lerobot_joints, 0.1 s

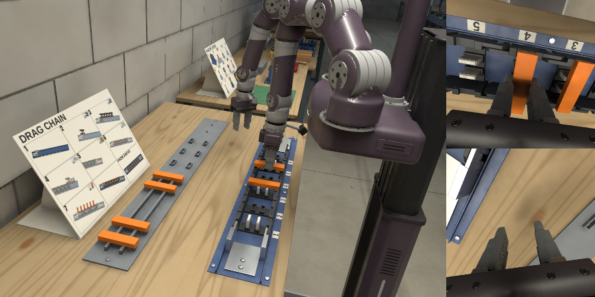R joints 24 42 45 78 -1 14 21, 399 -343 79, 0 -1 -100, 70 71 0, 42. L joints -55 47 31 102 9 0 46, 243 -68 76, 0 0 -100, 1 100 0, 25. Torso joints 862. Base. Camera 164 1043 656, 19 -88 -44, -97 -25 7
{"right_j1.pos": 24.2, "right_j2.pos": 41.8, "right_j3.pos": 45.4, "right_j4.pos": 78.0, "right_j5.pos": -0.9, "right_j6.pos": 14.4, "right_j7.pos": 21.5, "right_grip.pos": 45, "left_j1.pos": -54.5, "left_j2.pos": 47.3, "left_j3.pos": 30.9, "left_j4.pos": 102.0, "left_j5.pos": 8.7, "left_j6.pos": -0.3, "left_j7.pos": 45.5, "left_grip.pos": 27, "t1.pos": 861.5, "forward.pos": 0.0, "left.pos": 0.0, "turn_left.pos": 0.0}

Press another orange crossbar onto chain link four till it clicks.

{"right_j1.pos": 24.2, "right_j2.pos": 41.8, "right_j3.pos": 45.4, "right_j4.pos": 78.0, "right_j5.pos": -0.8, "right_j6.pos": 14.4, "right_j7.pos": 21.4, "right_grip.pos": 45, "left_j1.pos": -54.5, "left_j2.pos": 47.5, "left_j3.pos": 30.9, "left_j4.pos": 101.8, "left_j5.pos": 8.7, "left_j6.pos": -0.3, "left_j7.pos": 45.4, "left_grip.pos": 0, "t1.pos": 861.5, "forward.pos": -0.1, "left.pos": 0.1, "turn_left.pos": 0.0}
